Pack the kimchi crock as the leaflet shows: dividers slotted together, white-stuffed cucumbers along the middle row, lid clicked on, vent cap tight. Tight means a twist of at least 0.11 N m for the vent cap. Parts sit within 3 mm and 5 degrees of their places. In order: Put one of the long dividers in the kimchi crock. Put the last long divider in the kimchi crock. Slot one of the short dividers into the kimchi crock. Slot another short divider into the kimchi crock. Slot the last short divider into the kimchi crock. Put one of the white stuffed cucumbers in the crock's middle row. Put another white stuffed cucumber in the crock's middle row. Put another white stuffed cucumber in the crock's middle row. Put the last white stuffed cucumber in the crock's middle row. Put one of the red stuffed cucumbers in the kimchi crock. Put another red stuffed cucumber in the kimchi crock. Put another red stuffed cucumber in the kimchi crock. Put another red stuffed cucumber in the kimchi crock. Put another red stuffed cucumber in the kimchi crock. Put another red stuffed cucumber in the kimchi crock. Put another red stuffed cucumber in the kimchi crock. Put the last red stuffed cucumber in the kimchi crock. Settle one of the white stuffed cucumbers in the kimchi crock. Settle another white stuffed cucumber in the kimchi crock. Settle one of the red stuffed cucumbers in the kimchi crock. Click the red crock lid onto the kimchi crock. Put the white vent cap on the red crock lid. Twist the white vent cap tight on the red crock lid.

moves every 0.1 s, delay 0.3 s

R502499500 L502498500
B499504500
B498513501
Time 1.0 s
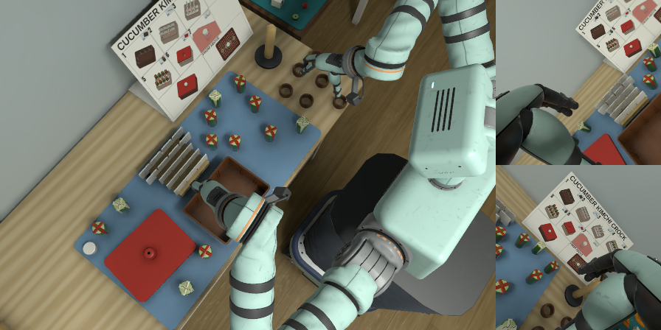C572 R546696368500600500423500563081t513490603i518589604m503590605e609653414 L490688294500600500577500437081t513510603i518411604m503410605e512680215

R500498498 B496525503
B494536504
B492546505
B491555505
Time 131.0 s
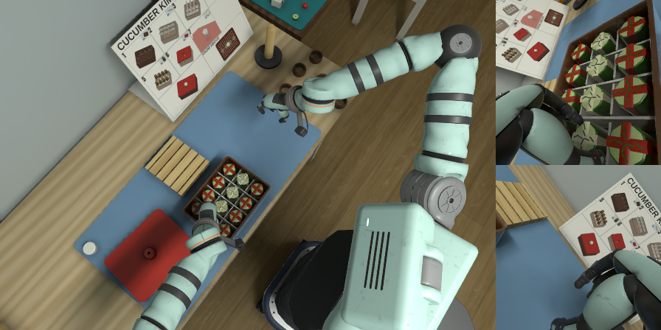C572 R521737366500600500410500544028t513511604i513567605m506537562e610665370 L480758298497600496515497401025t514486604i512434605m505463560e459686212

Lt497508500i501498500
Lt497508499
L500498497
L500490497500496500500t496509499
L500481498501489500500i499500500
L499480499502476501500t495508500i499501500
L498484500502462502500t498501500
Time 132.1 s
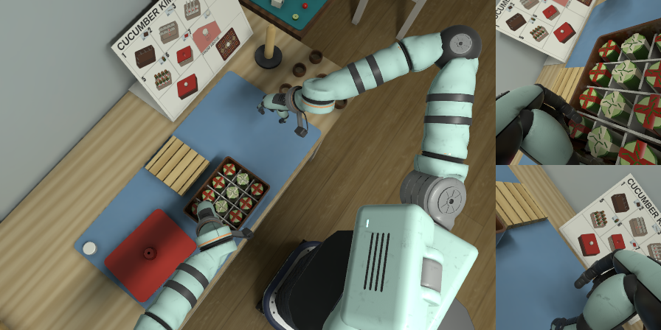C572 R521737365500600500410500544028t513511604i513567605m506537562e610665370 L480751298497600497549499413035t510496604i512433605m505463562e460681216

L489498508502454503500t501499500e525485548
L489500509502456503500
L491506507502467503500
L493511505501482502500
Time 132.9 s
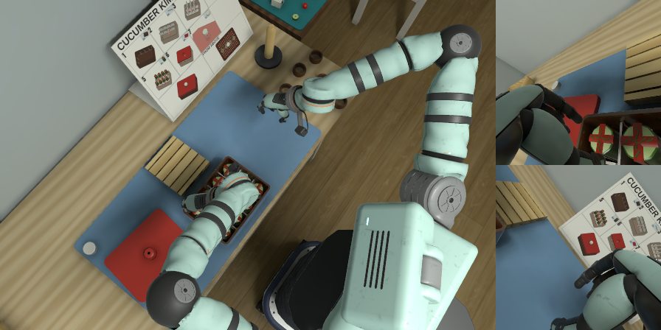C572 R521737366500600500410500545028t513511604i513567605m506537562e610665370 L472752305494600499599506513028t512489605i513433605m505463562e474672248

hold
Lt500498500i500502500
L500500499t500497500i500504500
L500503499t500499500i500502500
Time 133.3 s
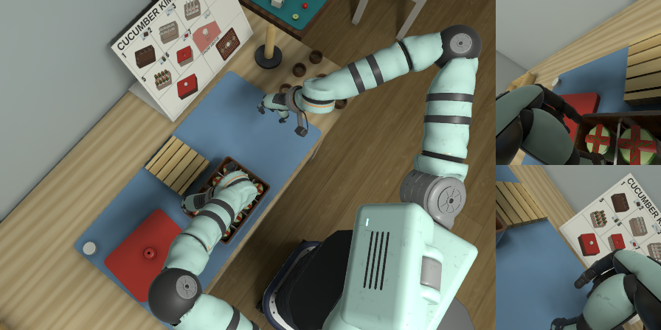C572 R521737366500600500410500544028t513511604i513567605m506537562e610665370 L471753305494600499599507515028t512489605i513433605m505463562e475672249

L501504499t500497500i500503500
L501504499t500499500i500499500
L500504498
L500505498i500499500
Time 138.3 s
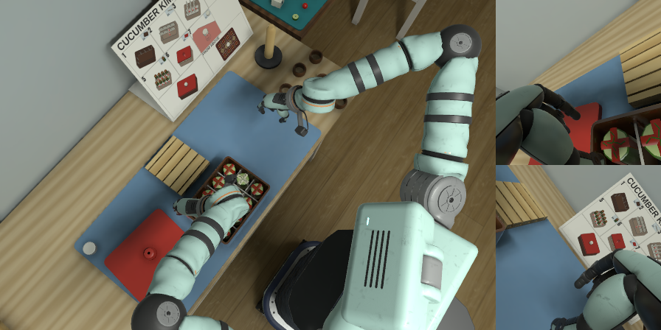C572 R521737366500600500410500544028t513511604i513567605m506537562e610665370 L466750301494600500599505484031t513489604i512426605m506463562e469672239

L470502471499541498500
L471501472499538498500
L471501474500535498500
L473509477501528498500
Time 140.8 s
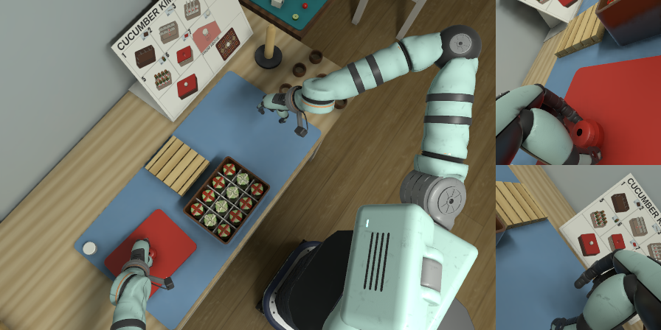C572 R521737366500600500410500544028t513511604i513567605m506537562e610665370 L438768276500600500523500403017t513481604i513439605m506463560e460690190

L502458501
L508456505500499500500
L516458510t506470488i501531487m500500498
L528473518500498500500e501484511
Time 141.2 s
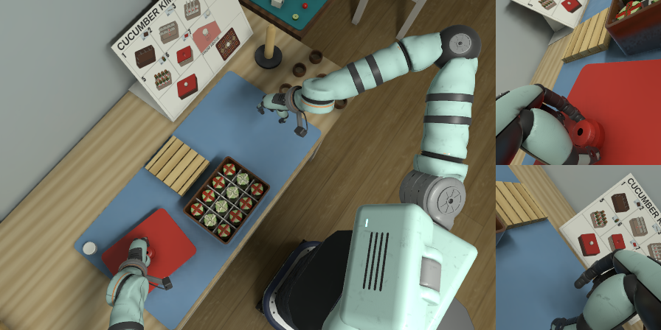C572 R521737366500600500410500544028t513511604i513567605m506537562e610665370 L438760276500600500523500403016t511481604i516440605m506463557e461686188

L538491525500498500500e497489523
L542498528500498500500t506470488m500499498e496492528
L542499528500498499500
L542500528500498499500
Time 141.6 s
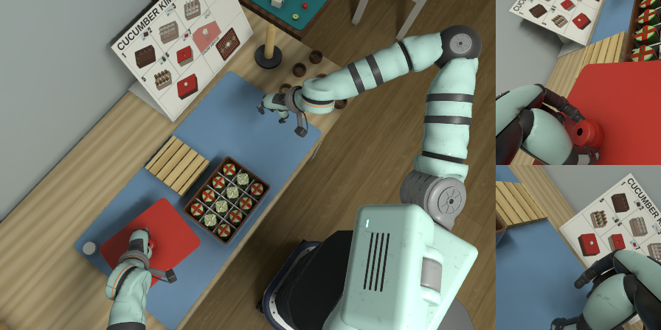C572 R521737365500600500410500544028t513511604i513567605m506537562e610664370 L445744280500600500525500403016t512480604i515439605m506463554e463679188

L542499527501497500500
L542499527501497500500
L542499527500498500500
L542499527500498500500
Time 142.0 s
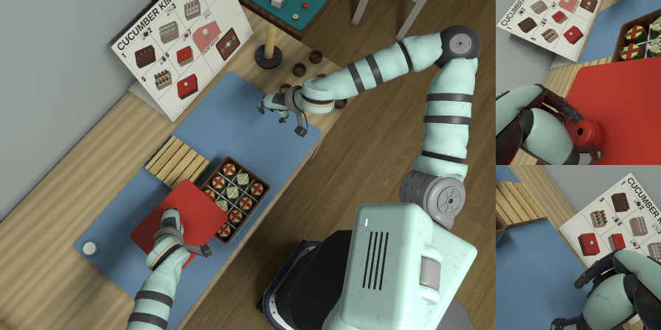C572 R521737366500600500410500545028t513511604i513567605m506537562e610665370 L463745293500600499528499404017t514481604i514439605m506462553e461676201

L541499527501498500500
L532503521
L521506512
L510504505
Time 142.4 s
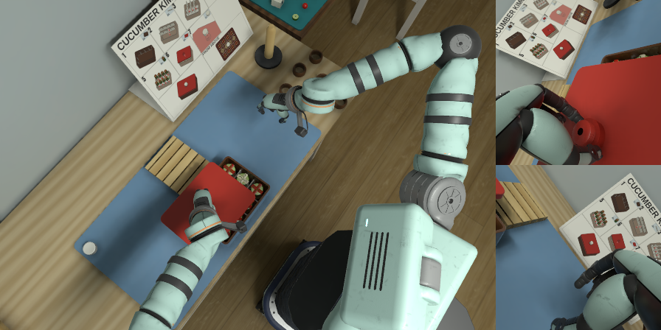C572 R521737366500600500410500544028t513511604i513567605m506537562e610665370 L481745305500600499532500405017t514481604i514440605m506462553e462675218

L503501500500499499500
hold
hold
hold
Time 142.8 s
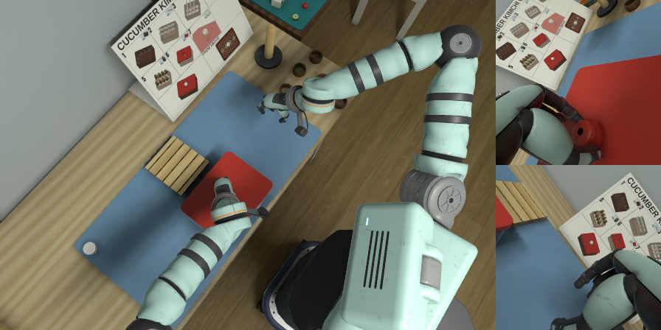C572 R521737366500600500410500544028t513511604i513567605m506537562e610665370 L491747312500600500533500405017t514481604i514440605m506462553e464677229

hold
L499500498501500500500
L498501497
L499502497501500500500
L500502498
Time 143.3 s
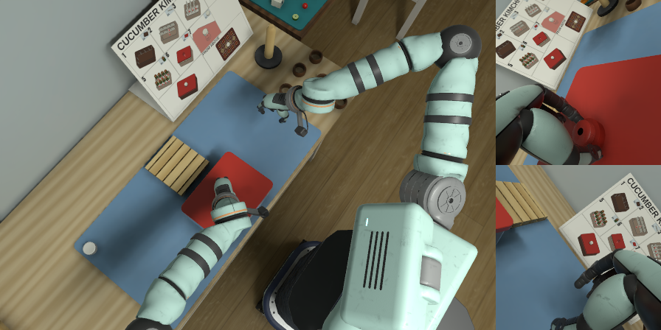C572 R521737366500600500410500544028t513511604i513567605m506537562e610665370 L491748312500600500534500406017t514481604i514440605m506462553e464677229

hold
hold
hold
L501500499
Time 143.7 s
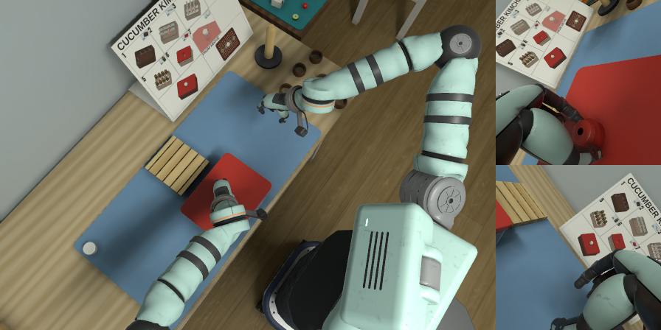C572 R521737366500600500410500544028t513511604i513567605m506537562e610665370 L490749312500600501534501406017t514481604i514440605m506462553e463678229

L501502499
L501503499500500501500
L501505499
L501506498
L500507498
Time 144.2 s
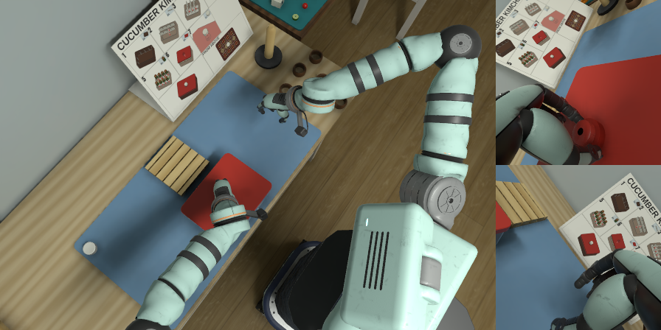C572 R521737366500600500410500544028t513511604i513567605m506537562e610665370 L490750312500600501534501406017t514481604i514440605m506462553e463679229

L501507499
L500510499
L500511499t502470488
L500509499
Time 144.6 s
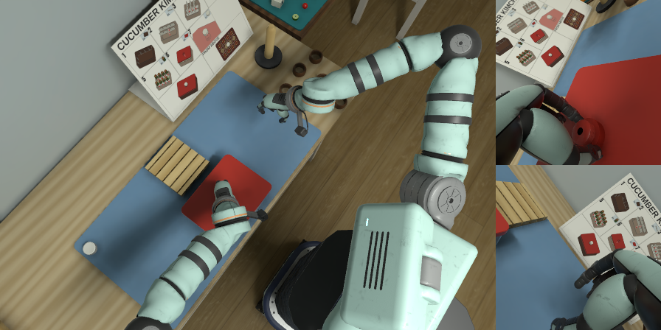C572 R521737366500600500410500544028t513511604i513567605m506537562e610665370 L490753312499600501534501406017t514481604i514439605m506462553e463681230

L500505499e500501501
L500501499e501498501
L500499499
L500498498
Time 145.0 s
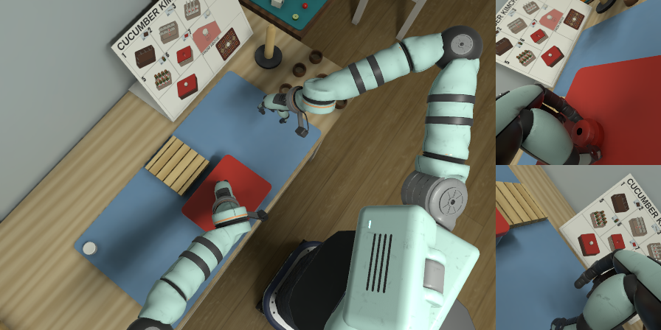C572 R521737365500600500410500544028t513511604i513567605m506537562e609665370 L490753312499600501534502406017t514481604i514440605m506462553e463682230

hold
hold
Lt501484496i501517496
Lt500499500i500500501
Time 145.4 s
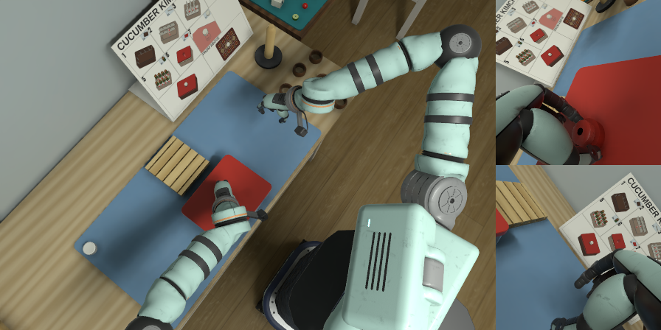C572 R521737366500600500410500544028t513511604i513567605m506537562e609664370 L490753312500600501534501406017t514481604i514440605m506462553e463680230

Lt500501500i500499500
Lt500502500i500499500
Li500499499
L501497499t500502500i500498500
L500485499t500509500i500492500m500501504
L496474497500499500500t499508500i499492500m500500505
L477477491500497500500t499505500i499496500m500500506
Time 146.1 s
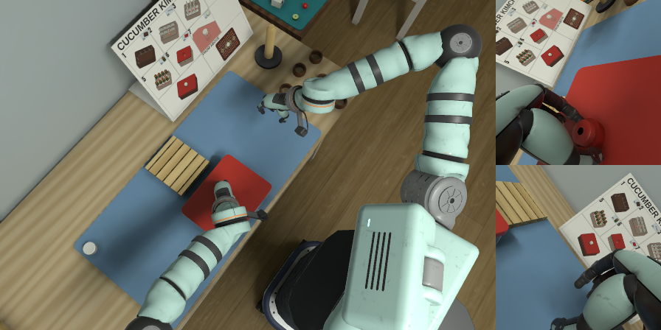C572 R521737366500600500410500544028t513511604i513567605m506537562e610664370 L490753312500600501534501406021t514483604i514437606m506462553e463680230

L456486484500496500500i499501499m500500505
L445496479500495500500i499502500m500500504
L441502478500494500500m500501504
L440504479500494500500
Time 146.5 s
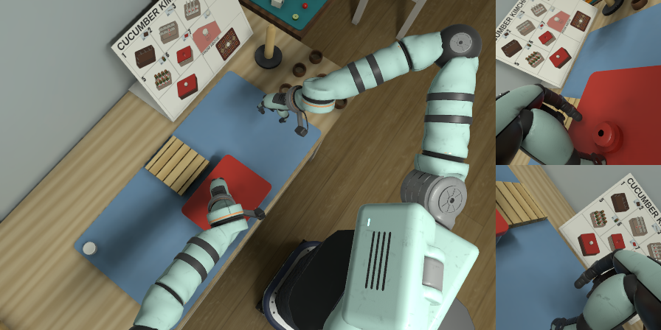C572 R521737366500600500410500544028t513511604i513567605m506537562e610664370 L486745311499600501536501407032t513490604i513430606m506463557e463675225

L441504479500493500500e498504477
L441504479500493500500
L441503479500493500500
L442504479499493501500
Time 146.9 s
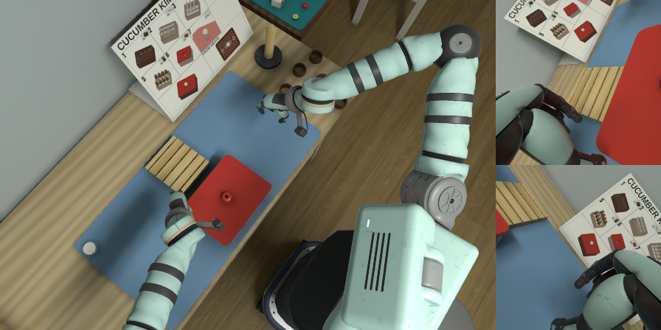C572 R521737366500600500410500544028t513511604i513567605m506537562e610664370 L460745302500600501543501410030t513490604i512431606m506463562e460678210

L442504479499493501500
L442504479500494501500
L442503480500494501500
L442503480500495501500
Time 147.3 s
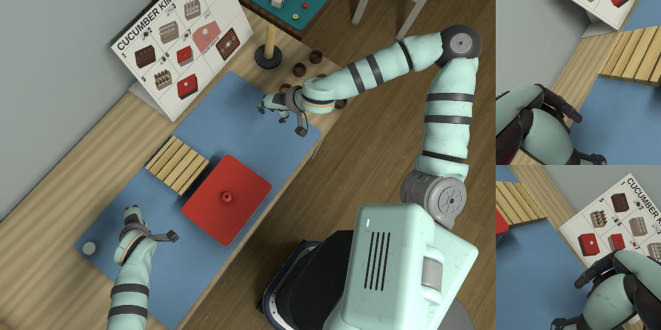C572 R521737366500600500410500544028t513511604i513567605m506537562e610664370 L434748292501600500552500415030t513490604i512431606m506464562e460680203

L445506481500495501500
L460518486
L478530492500498501500
L491532497
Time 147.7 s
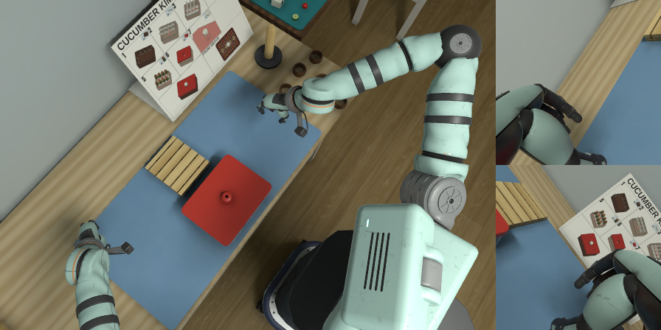C572 R521737366500600500410500544028t513511604i513567605m506537562e610664370 L411749284501600500559500419030t513490604i512431606m506464562e459687203

L499527500e500516511
L502515501
L503504501
hold
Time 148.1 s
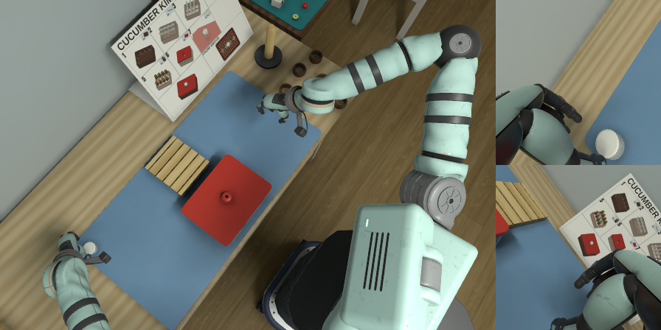C572 R520737366500600500410500544028t513511604i513567605m506537562e610664370 L396759279501600500562500422030t513490604i512431606m506464562e458698208

hold
hold
hold
hold
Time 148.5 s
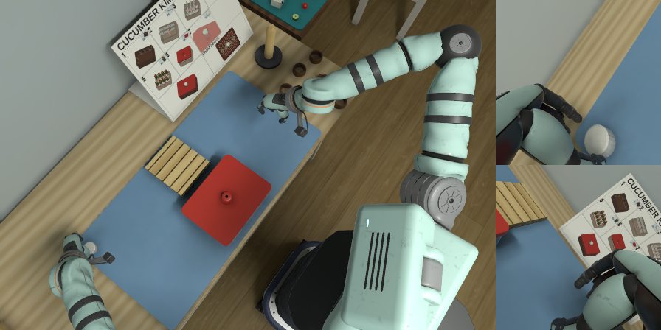C572 R521737366500600500410500544028t513511604i513567605m506537562e610664370 L396765279500600500562500422030t513490604i512431606m506464562e458699209

L503498500
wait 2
L501498499
hold
L501502499t500495500i500505500
L501510499
L502513499t500495500i500505500
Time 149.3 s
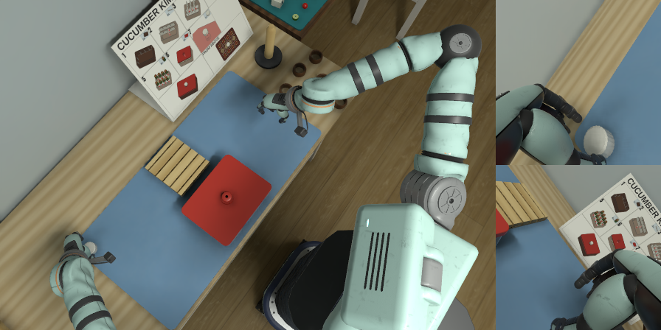C572 R521737366500600500410500544028t513511604i513567605m506537562e610664370 L396765279500600500562500422030t513490604i512431606m506464562e458699209

L502509500t499496500i500506500
L501504500t499496500i500506500
Li500506500
L502498499t500496500
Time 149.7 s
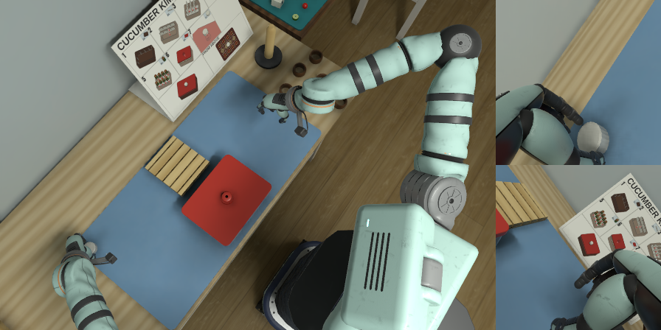C572 R521737366500600500410500544028t513511604i513567605m506537562e610664370 L396769279500600500562500422024t513486604i512436606m506464562e458702210

Li501506499m500500499
L501492499t501491498i501510497m500500498
L501482499t501487497i502515496m500500497
L502468499500498500500i502513496
